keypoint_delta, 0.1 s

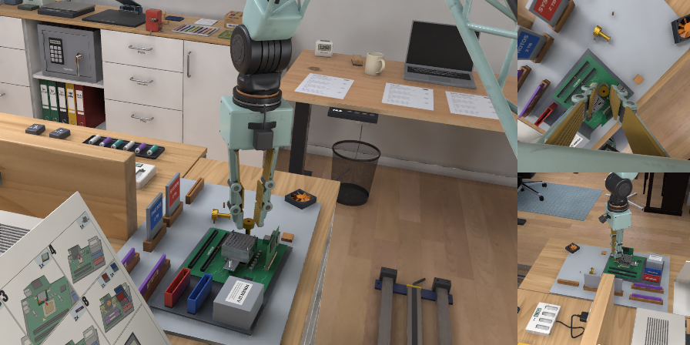R 21 581 964, 0 100 0, 96 0 30, 31. Base. Camera 682, 3 45 89, 100 -7 0

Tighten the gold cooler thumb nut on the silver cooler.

R500500500500500500501500500 B500500500
